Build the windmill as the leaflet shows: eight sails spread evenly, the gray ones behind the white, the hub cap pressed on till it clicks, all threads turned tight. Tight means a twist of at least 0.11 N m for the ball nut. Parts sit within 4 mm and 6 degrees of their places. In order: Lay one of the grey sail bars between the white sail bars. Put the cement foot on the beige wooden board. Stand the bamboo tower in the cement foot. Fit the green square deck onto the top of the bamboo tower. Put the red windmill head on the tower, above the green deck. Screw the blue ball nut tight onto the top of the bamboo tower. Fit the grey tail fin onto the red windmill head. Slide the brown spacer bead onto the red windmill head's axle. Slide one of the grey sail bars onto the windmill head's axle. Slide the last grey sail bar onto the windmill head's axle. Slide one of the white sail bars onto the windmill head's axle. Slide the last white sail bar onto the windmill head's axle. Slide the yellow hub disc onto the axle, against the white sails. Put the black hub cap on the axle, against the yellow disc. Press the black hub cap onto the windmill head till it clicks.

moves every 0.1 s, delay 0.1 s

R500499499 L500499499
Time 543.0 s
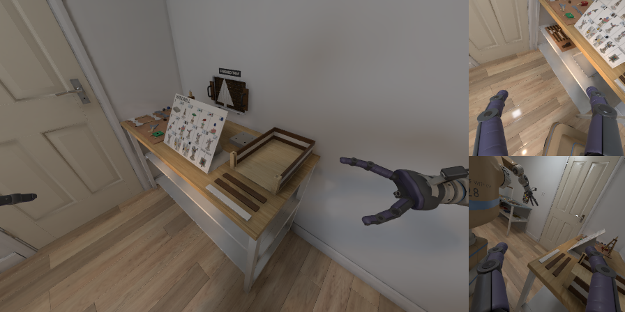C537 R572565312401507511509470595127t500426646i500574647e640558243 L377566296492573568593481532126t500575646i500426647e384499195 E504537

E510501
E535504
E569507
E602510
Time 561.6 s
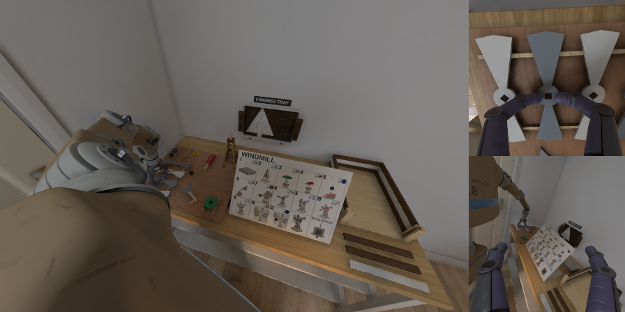C541 R613563242437507577573470562127t500426646i500574647e613561151 L403660387494600502531500595020t500520630i500484631e418555343 E548541

Lt500507500i500490500
Lt500504500
hold
hold
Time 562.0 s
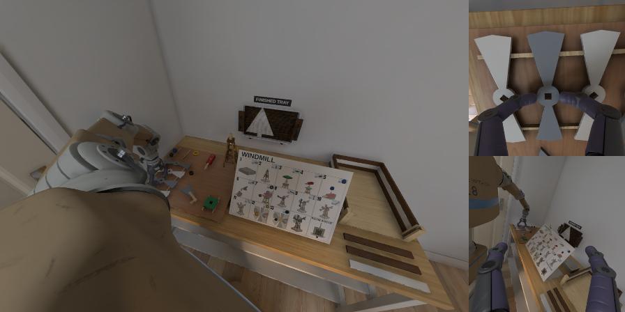C541 R613563242437507577573470562127t500426646i500574647e613561151 L403660387494600502531500595035t500527631i500475631e418555343 E548541

Lt500499500
hold
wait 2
L500488499t500506500i500495500
L500477499t500509506i500483515
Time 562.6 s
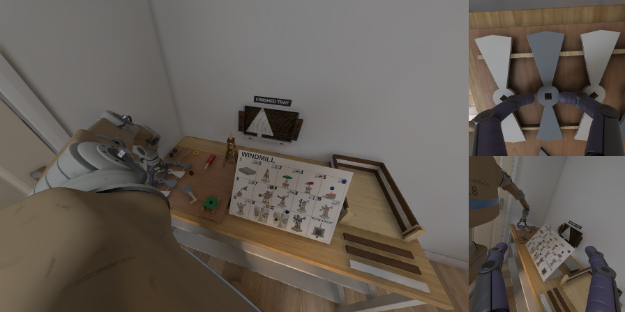C541 R613563242437507577573470562127t500426646i500574647e613561150 L403660387494600502531501595036t500527631i500474631e418554343 E548541

L500473499499502501500t500522515i500475515
L504476503498506501500t500522514
L515482517497512503500i500489503
L528487531499518504500i500496501
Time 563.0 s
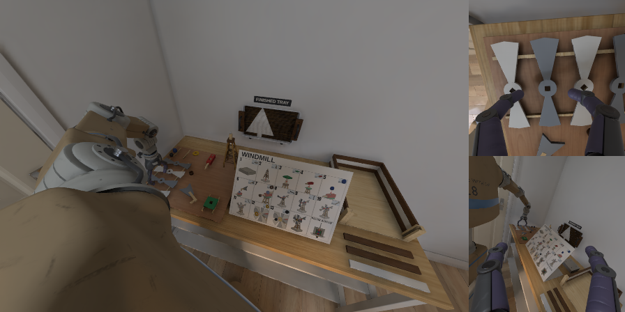C541 R613563242437507577573470562127t500426646i500574647e613561151 L404650389492600501536502593083t500550645i500450646e419550344 E548541

L541486538503520504500
L545481540508519504500
L546476539512518504500
L545473534514517504500
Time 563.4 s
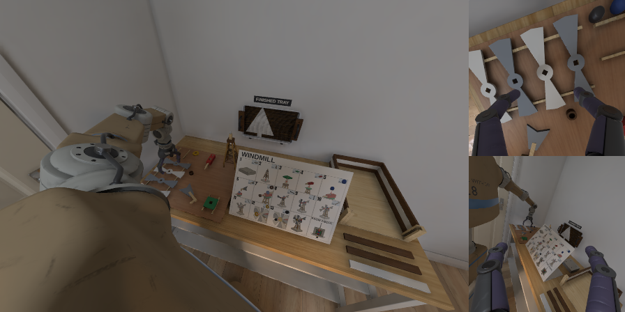C541 R613563242437507577573470562127t500426646i500574647e613561150 L420644405488599510560500580089t500553646i500447647e430551349 E548541

L547467531516517504500
L547464527518517505500
L546460521518517505500
L546456517519518506500
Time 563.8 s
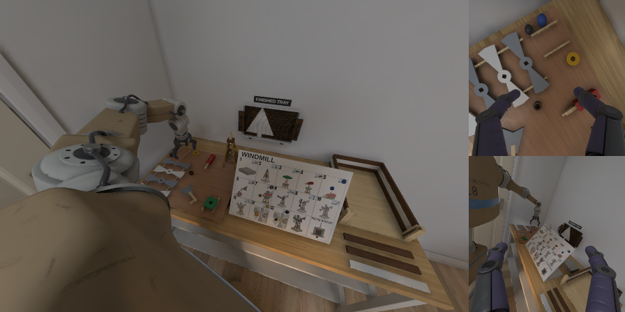C541 R613563242437507577573470562127t500426646i500574647e613561150 L440631419487593535578488561089t500553646i500447647e426545349 E548541

L544452512519518507500
L541451506519517508500
L539449502519517509500
L538447498519517510500e500490501
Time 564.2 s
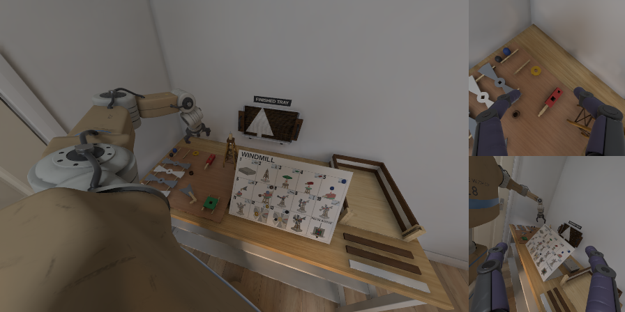C541 R613563242437507577573470562127t500426646i500574647e613561150 L458610424490578562592484535089t500553646i500447647e423541348 E548541

L534449496517517511500
L529456495514516512500
L521469497510513511500
L514480499507509508500
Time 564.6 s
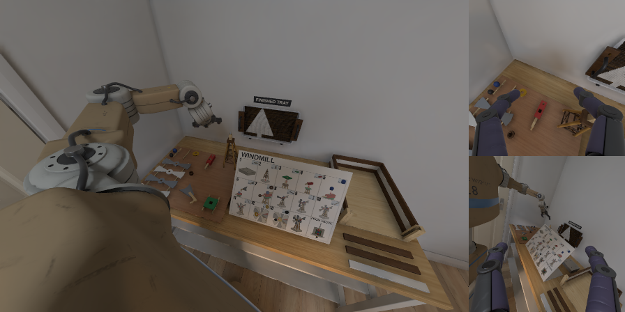C541 R613564242437507577573470562127t500426646i500574647e613561151 L471593424495562578599492512089t500553646i500447647e423539348 E548541

L506490500503505504500
L501496500
hold
hold
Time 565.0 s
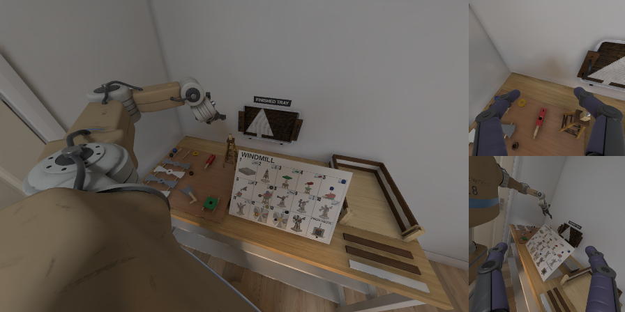C541 R613564242437507577573470562127t500426646i500574647e613561150 L474587424498557582600499503089t500553646i500447647e424539348 E548541

B500499499
B503494490
B506484473
B510472455
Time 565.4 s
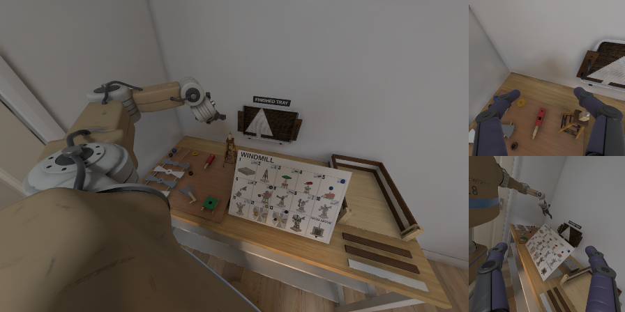C541 R613563242437507577573470562127t500426646i500574647e614561148 L475588424498558582600499503089t500553646i500447647e428539348 E548541

B513463442
B514461438
L499498498 B513462440
B511469450
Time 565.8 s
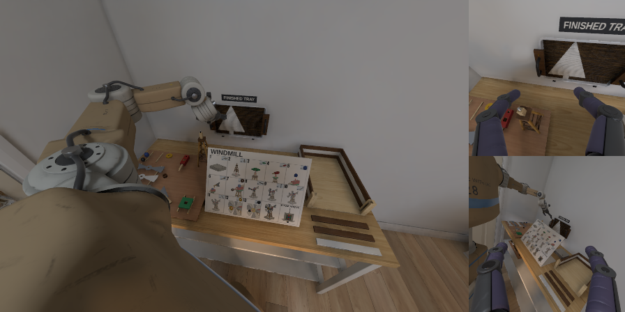C541 R613564242437507577573470562127t500426646i500574647e613561147 L475587424498557582600500503089t500553646i500447647e428539349 E548541

B507480467
B504491483
B507497489
L497501502500500500500 B516498480
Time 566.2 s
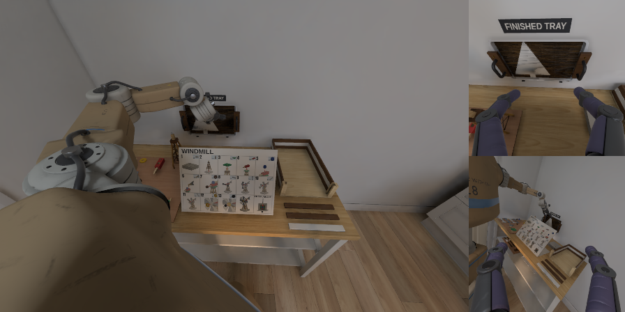C541 R612564243437507577573470562127t500426646i500574647e611561151 L474587424497557582600500504089t500553646i500447647e422539349 E548541

B526496466
B534494456
B538493450
L501497497 B539493448
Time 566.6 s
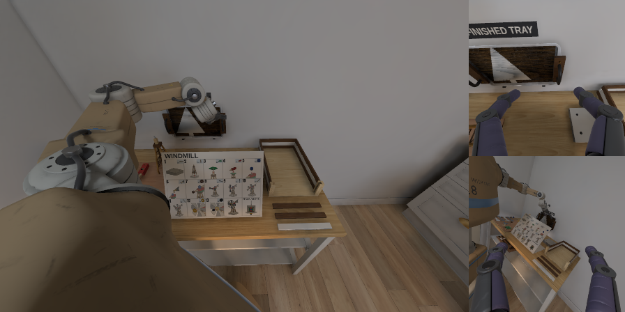C541 R613563243437507577573470562127t500426646i500574647e614561151 L475588424497557582600500503089t500553646i500447647e426539349 E548541

B537493451
B530495460
B522497472
B511498486
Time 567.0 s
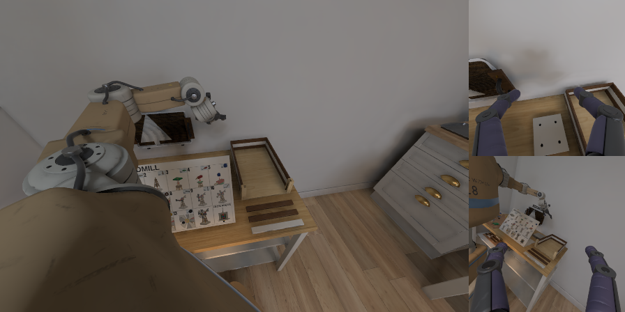C541 R612564242437507577573470562127t500426646i500574647e612561149 L474588424497557582600500504089t500553646i500447647e425539349 E548541

hold
hold
hold
hold
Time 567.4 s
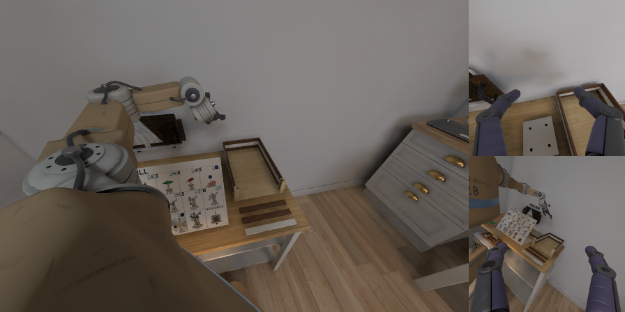C541 R613563242437507577573470562127t500426646i500574647e613561150 L474587424497557582600500504089t500553646i500447647e424539349 E548541

hold
hold
hold
hold
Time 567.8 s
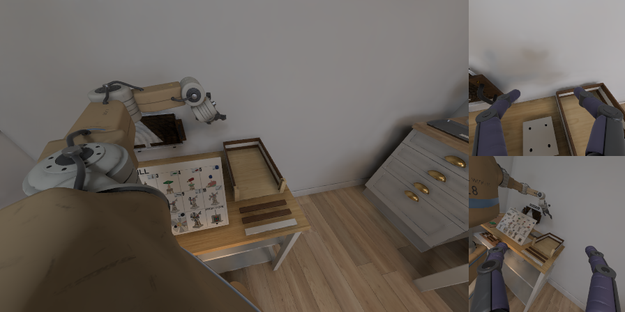C541 R613564242437507577573470562127t500426646i500574647e613561150 L475588424497557582600500504089t500553646i500447647e424539348 E548541

Lt500506500i500494500
Lt500521497i500479497
Lt500537489i500465491
Lt500539482i500463486
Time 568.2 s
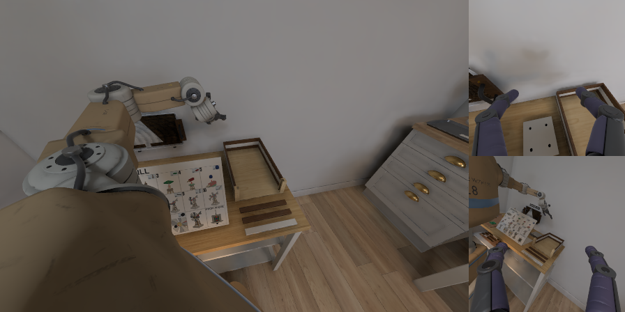C541 R613564242437507577573470562127t500426646i500574647e613561150 L475588424497557582600500504115t500567645i500435646e424539349 E548541

Lt500525485i500469484
Lt500514490
hold
hold
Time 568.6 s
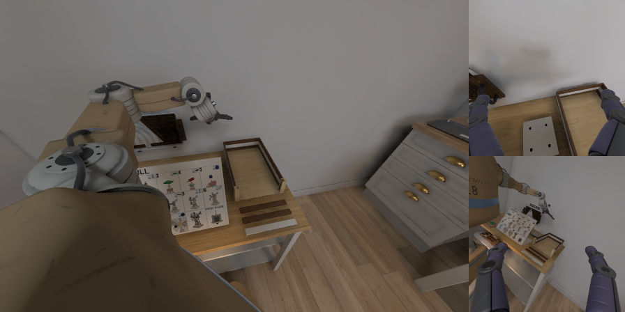C541 R613564242437507577573470562127t500426646i500574647e613561150 L475588424497557582600500504126t500598631i500399630e424539349 E548541

hold
L499509497499499500500t500496502i500504502
L497522495497498501500t500488510i500513508
L497538493492496500500i500513508
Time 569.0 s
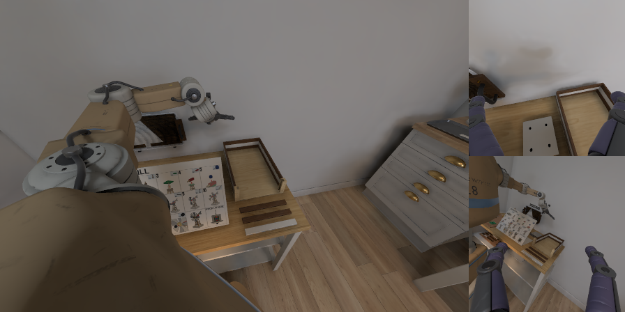C541 R613564242437507577573470562127t500426646i500574647e613561150 L474590423496558581600500505126t500600628i500401631e425540349 E548541

L496549491488495498500t500492507i500506505
L493556488483495496500t500494503i500509504
L488557485478495496500t500496503i500504503
L483554481476495496500t500492504i500510505
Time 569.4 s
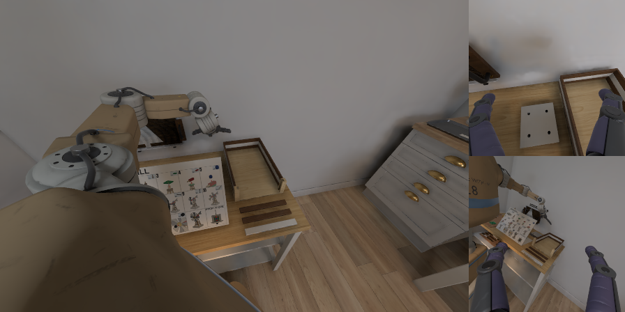C541 R613564242437507577573470562127t500426646i500574647e613561150 L472612419493573568599499511126t500588637i500413638e429544350 E548541

L480550478477495496500t500489506i500515507
L484541483483496497500t500501500i500499500
L490533491489497499500
L496528496
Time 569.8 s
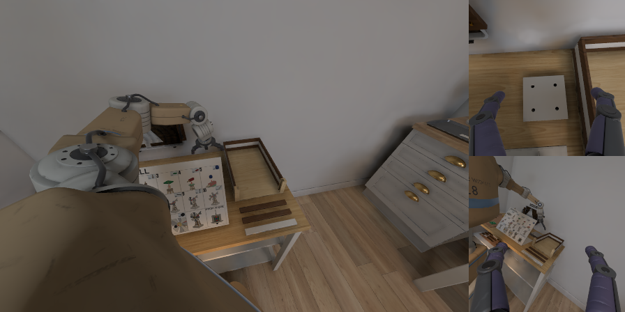C541 R613563242437507577573470562127t500426646i500574647e613561150 L466633412493589544598499519126t500583641i500420642e431548351 E548541

L499527498
L499524498
L499520499500500500500
L500511499
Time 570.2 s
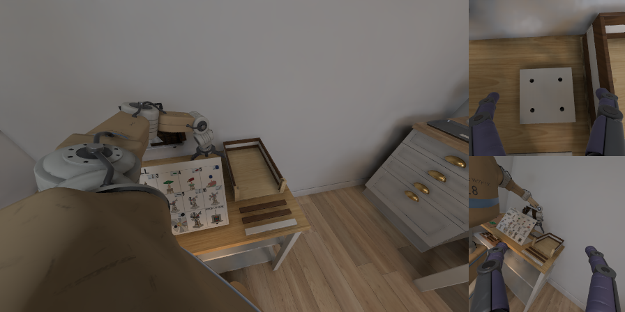C541 R613564242437507577573470562127t500426646i500574647e613561150 L465644411492591542598500519126t500587639i500414640e435553351 E548541

hold
hold
hold
L499498499
hold
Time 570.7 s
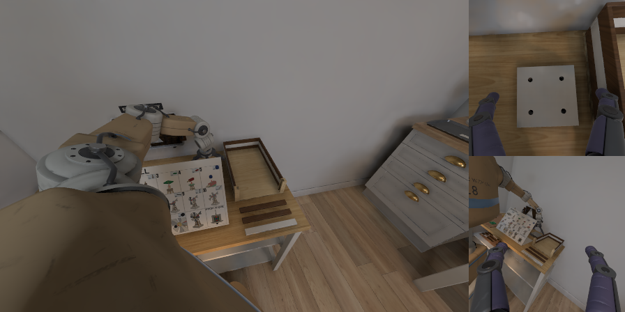C541 R613564242437507577573470562127t500426646i500574647e613561150 L465646411492591542598500519126t500587639i500414640e435553351 E548541

hold
L499506499
L499514499
L499519498
L500520498
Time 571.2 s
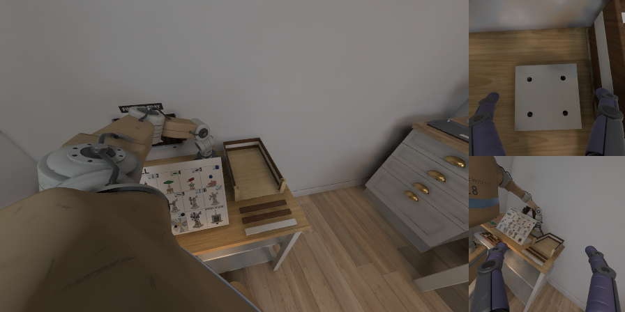C541 R613564242437507577573470562127t500426646i500574647e613561150 L465651411492591541598500520126t500587639i500414640e437556351 E548541

L499518499
L500515499
L499513499
L499511499
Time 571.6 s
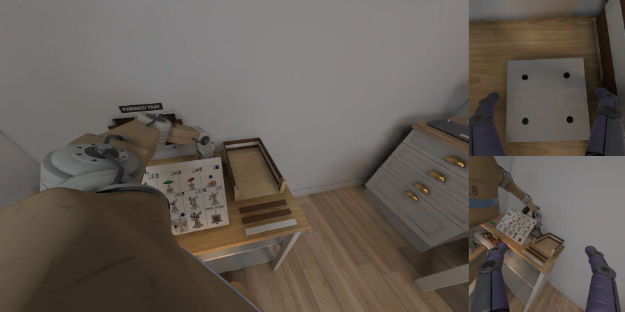C541 R613564242437507577573470562127t500426646i500574647e613561150 L465659411492591541598500520126t500587639i500414640e440560350 E548541

L499505499
L500501499
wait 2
Lt500493505i500506504
hold
